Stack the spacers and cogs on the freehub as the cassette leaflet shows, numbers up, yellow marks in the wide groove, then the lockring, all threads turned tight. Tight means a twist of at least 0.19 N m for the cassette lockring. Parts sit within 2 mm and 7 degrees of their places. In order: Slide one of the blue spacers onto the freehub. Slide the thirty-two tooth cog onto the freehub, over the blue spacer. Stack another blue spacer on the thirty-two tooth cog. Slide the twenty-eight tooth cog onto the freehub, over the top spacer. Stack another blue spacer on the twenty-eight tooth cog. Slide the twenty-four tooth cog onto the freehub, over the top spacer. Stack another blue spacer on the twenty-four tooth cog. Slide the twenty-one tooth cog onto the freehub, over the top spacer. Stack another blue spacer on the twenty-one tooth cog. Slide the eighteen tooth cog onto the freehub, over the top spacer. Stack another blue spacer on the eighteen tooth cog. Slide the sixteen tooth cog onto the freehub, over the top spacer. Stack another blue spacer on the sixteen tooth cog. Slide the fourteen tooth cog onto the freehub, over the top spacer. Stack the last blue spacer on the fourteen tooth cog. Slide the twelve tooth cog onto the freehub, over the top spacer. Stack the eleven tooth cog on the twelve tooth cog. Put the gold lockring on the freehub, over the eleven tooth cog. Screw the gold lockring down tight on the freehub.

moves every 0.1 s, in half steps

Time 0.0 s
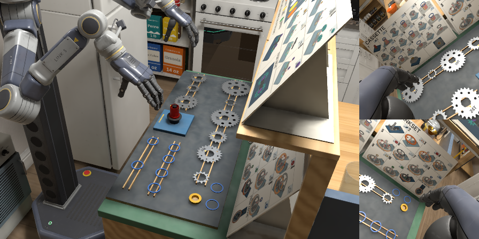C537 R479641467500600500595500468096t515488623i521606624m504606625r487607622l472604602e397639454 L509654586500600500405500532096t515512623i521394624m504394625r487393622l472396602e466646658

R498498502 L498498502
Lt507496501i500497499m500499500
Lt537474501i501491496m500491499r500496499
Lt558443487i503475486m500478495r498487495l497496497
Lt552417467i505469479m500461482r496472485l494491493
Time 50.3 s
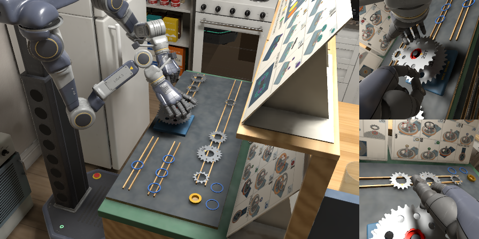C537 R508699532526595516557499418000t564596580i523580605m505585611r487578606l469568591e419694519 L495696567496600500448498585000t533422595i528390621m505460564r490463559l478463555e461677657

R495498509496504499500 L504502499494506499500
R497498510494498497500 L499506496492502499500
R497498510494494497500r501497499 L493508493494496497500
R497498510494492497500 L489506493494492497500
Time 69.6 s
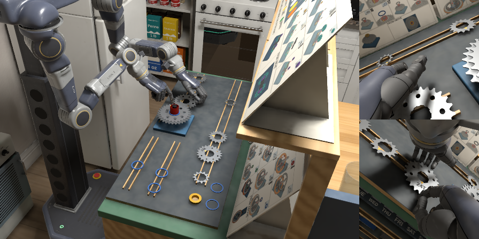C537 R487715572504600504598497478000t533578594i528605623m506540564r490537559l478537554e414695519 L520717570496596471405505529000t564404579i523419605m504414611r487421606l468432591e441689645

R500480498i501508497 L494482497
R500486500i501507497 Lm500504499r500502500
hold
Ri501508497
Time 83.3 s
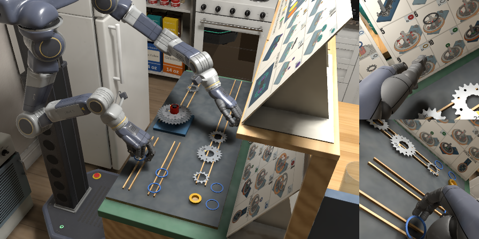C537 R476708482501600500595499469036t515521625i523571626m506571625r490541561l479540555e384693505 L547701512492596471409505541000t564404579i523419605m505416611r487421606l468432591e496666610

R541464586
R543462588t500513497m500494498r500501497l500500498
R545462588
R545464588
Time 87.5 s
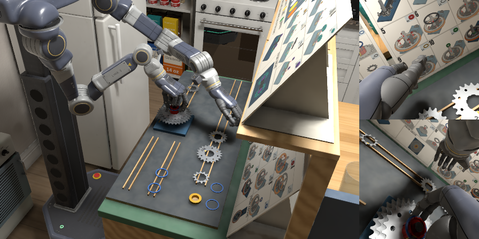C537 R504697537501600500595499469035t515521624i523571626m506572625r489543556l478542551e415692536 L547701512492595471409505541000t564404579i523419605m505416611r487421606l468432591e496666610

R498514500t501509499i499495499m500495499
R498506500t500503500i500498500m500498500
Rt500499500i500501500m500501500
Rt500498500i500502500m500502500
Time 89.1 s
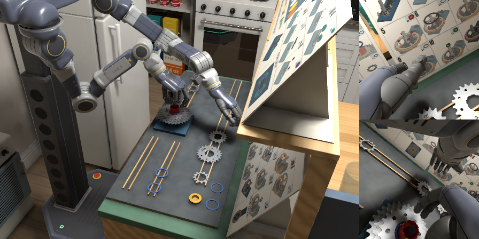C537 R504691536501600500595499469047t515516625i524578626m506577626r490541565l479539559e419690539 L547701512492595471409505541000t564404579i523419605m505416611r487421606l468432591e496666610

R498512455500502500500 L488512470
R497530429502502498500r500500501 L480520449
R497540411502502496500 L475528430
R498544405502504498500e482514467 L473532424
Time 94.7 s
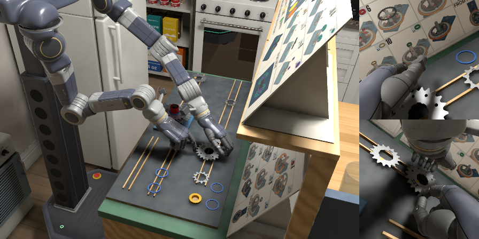C537 R508713495504600503594497465000t533578594i528605623m505540564r490538559l478538555e414694526 L537715489492596471409505541000t564404579i523419605m505415611r486421606l468432591e492665590

Ri501510496 Lm500504499
Ri501511496 L496498499m500505499
Lr500501499
R497490506500498500500i502511496 L489492507500498500500
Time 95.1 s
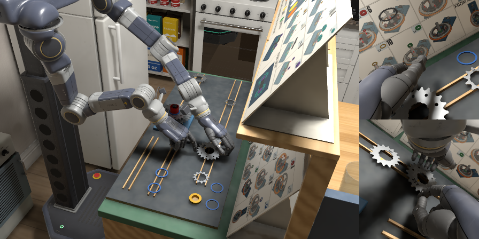C537 R508713495504600503594498465000t533578594i528607622m505540564r490538559l478538555e414694526 L537715489492596472409505541000t564404579i523419605m505415611r487422606l468432591e493665590

R488480515500494500500i502509496 L481482520500494500500
R476466527500490498500i502510496 L469468538500490500500m500506499
R465452540500484498500 L457452555500484500500
R458442547500480498500 L451444564500480500500r501502500
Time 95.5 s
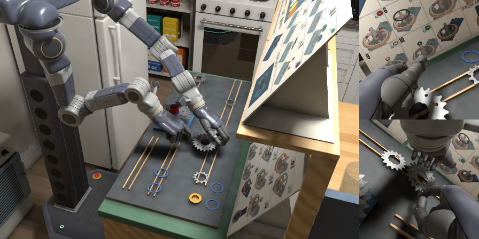C537 R502707500504600504596497473000t533578594i529607622m505540564r490538559l478538555e411695524 L532708497495596471406505534000t564404579i523419605m505414611r487421605l468432591e492669598

R457438549500480500500i501511495 L449442566500480500500m500506498e492520543
R457440549500480500500i501512495 L449442568500480500500m500507498e493514537
R459440551500480500500 L449444568502480502500e492514531
R457448553500478500500i501512495 L445452570502480502500e489516527
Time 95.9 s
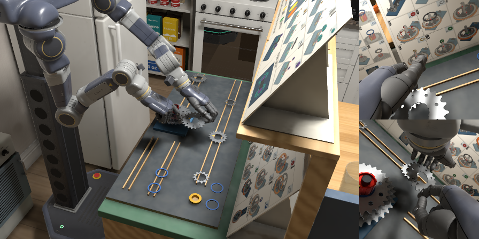C537 R493694510503600503599497487000t533578594i529608622m505540564r490538559l478538555e410695524 L523695512500595470402505518000t564404579i523419605m505415611r487422606l468432591e490673607

R455462555502476500500i501512495 L442464573502480500500
R454486557502476500500i501513494 L442488575502480500500r500501500
R457514555500478500500 L442518573502478502500
R464530548500482500500 L449532564500482502500m500508499e451538538
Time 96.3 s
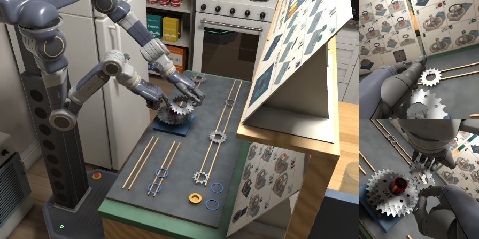C537 R483691522503600504600497505000t533578594i528609622m505540564r490538559l478538555e402696518 L512693528505595471400505501000t564404579i523419605m505414611r487423606l468432591e482680614

R473528537502486500500 L460528545500488500500r499500500e458528531
R485518522502492500500 L472518527502492500500
L485510510
R501500504 Lm501509498
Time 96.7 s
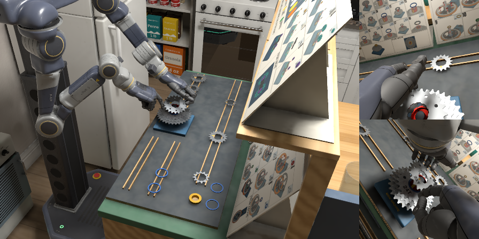C537 R478696527502600504599498512000t533578594i528610622m505540564r490538559l478538555e395696509 L508697535507595471400505494000t564404579i523419605m504414611r486423606l468432591e476685619

Ri502512494 Lr500499500
hold
R499498504498500498500 L490498499496502499500m501510498
R499496504492500497500 L490498499490502497500
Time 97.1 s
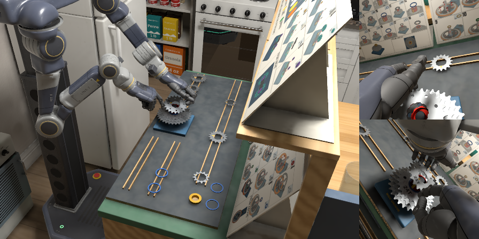C537 R478696527502600504599498512000t533578594i529610621m505540564r490538559l478538555e395696509 L508697535507595470400505494000t564404579i523419605m505414611r486422606l468432591e475685620

R499494504487500494500 L488498498486502496500
R499494504485500494500 L488498498484502496500
R498496504483502494500 L488498498482500496500
R499496504483502494500 L488498498482500496500m500510497
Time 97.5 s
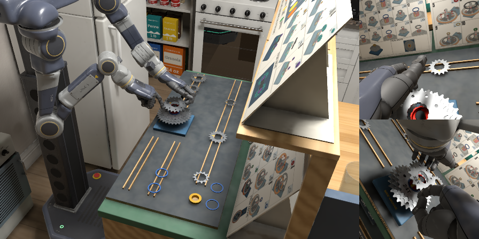C537 R478695527505600494599496513000t533578594i529609621m505540564r490538559l478538555e394696507 L507697535509592461400507494000t564404579i523419605m505415611r486422606l468432591e468688624

R499496504483500494500i500512494 L488498498482502496500e461512521
R499496504485500494500 L488498496484502496500
R499496504488500496500 L490498497488500496500
hold
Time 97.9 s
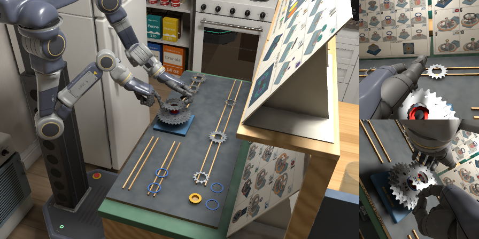C537 R477695527508598482599494513000t533578594i528609621m505540564r490538559l478538555e394696506 L507696535512586451401510493000t564404579i523419605m505416611r486422606l468432591e461691628

Ri501512495
Lm500509498
hold
R504496501503502504500i501512495 L490504497503502506500
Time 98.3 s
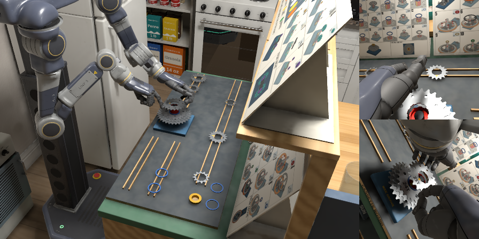C537 R477695527508598480599495514000t533578594i528610621m505540564r490538559l478538555e395696506 L507696535513586450401510492000t564404579i523419605m505416611r486422606l468432591e460691628

R508494501510504515500 L495512495508504517500m500509498
R510496503512504518500 L497512494510504519500
Ri502514493 L495508495
R502500500502500502500 L490504497
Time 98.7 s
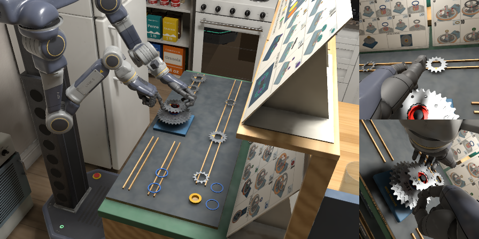C537 R478695527498599486599504512000t533578594i528609622m505540564r490538559l478538555e401696515 L508699535503589454400500494000t564404579i523419605m505416611r486422606l468432591e465689626

R496500499 L484502496500502500500m500509499
R496498499
R500498498500496498500 L486500496500498500500
R500500500500498498500i501508495 L494500499
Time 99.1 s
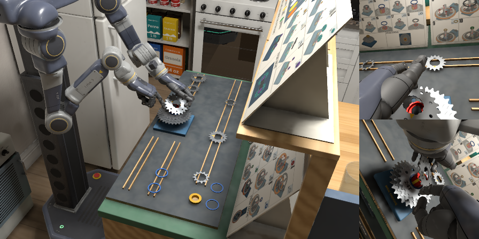C537 R478695526498599486599504513000t533578594i529618619m505540564r490538559l478538555e400696515 L506699534503589454400500493000t564404579i523419605m504422610r486422606l468432591e464690625

R499500506500506498500i501506496 L496500498500506498500i500501500m500504499
R497502508501508496500i501505497 L496500498501510496500m500503499
R497506506503504494500i501505497 L496500499503504494500m501502500
R498506500503498494500i501504497 L494502501503498494500m501501500
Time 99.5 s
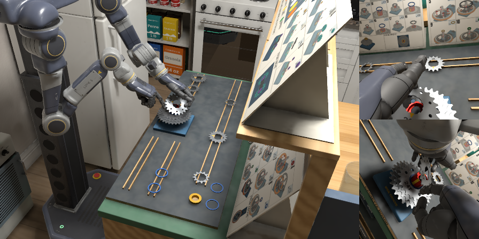C537 R477696527500599487600501510000t533578594i529618618m505540564r490538559l478538555e398696511 L506699534504589455400502497000t564404579i523419605m504422610r486422606l468432591e464690626

R501506494503494494500i501503498 L494502499503494494500i500501501m501500500
R501506494i501502499 L496502499503494494500m501499500
R500504500501500496500i501501499 L498502500502500496500i499502501m501499500
R499504504501502496500i501499500 Li499502500m501498500
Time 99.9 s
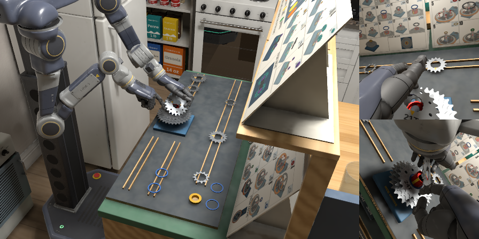C537 R478697526504599488599498512000t533578594i530617618m505540564r490538559l478538555e395696507 L506699534508590456400506494000t564404579i524419605m505420611r486422606l468432591e464690625

Ri501499500 Lm500497500
Ri500498501 Lm500496500
Ri499497502 Lm500496500
Ri499494503
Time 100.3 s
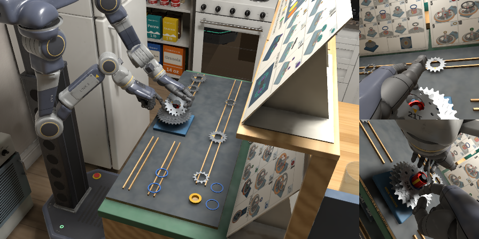C537 R478697527504599489599497511000t533578594i530615619m505540564r490538559l478538555e394696506 L506700534508590457400506495000t564404579i523420605m505417611r486422606l468432591e464690625

Lm500498500
Ri499497502
R496500501 L498498502494500501500i500500499m500499501
L498498502488500502500i500499500m500500501
